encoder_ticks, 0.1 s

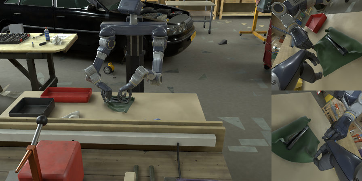R joints 42 36 -45 92 58 -88 -70, 513 -170 879, 29 -4 -96, 15 99 0, 0, tips 14 41 122, 16 55 123, 7 45 62, -10 43 56, -22 42 51. L joints -10 43 -11 73 41 -92 -73, 536 -34 895, 25 -3 -97, 14 99 0, 28, tips 15 -25 125, 24 -68 125, 6 -68 126, -10 -40 66, -21 -39 59. Torso joints 563. Base. Camera 2168 138 1744, -90 -5 -43, -5 100 -1
2522,2457,1540,3096,2703,1042,1247,0,14,41,122,16,55,123,7,45,62,-10,43,56,-22,42,51,1939,2541,1920,2884,2513,1001,1212,28,15,-25,125,24,-68,125,6,-68,126,-10,-40,66,-21,-39,59,563,0,0,2048

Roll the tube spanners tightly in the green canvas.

2492,2495,1550,3017,2731,1031,1254,0,18,63,112,21,34,113,6,45,63,-10,43,56,-21,42,51,1935,2586,1927,2791,2530,989,1211,28,15,-25,125,24,-68,125,6,-69,126,-10,-40,66,-21,-39,59,563,0,0,2048
